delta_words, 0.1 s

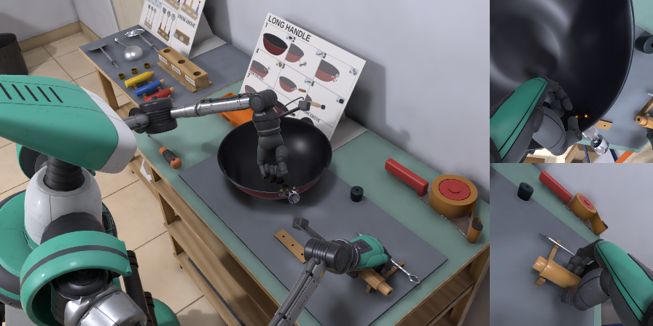R 191 910 614, 12 99 8, 81 -15 57, 30, tips 15 23 124, 21 68 125, 4 70 125, -12 68 122, -28 70 109. L 35 864 837, 16 37 -91, 1 -93 -38, 4, tips 18 -33 106, 18 -61 108, 6 -43 74, -10 -40 66, -22 -39 60. Base. Camera 952, -5 68 73, 100 8 0

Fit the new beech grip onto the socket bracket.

R right 0 close 8t500503500i500495500m500496500r500495500l500495500 L right 0 open 1t500501500i500500500m500500499l500500500 B500500500
